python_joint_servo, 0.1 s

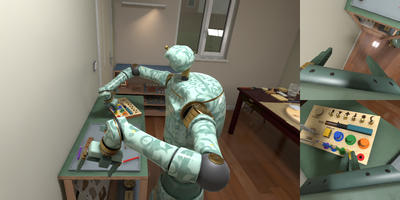R joints 108 43 -124 86 -130 120 -54, 469 -390 82, -34 -46 -82, -81 59 0, 9. L joints 122 80 -106 118 110 -85 -18, 486 372 220, 42 -9 -90, -90 -16 -41, 105. Torso joints 298. Base. Camera 367 873 735, -11 -90 -41, -99 10 6
right.servo_j([1.882, 0.748, -2.159, 1.508, -2.264, 2.087, -0.939])
right.gripper.move(0.009)
left.servo_j([2.133, 1.396, -1.846, 2.065, 1.919, -1.484, -0.310])
left.gripper.move(0.105)
torso.move(0.298)
base.move(0.000, 0.000, 0.000)

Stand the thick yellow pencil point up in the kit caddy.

right.servo_j([1.872, 0.748, -2.156, 1.506, -2.265, 2.080, -0.932])
right.gripper.move(0.007)
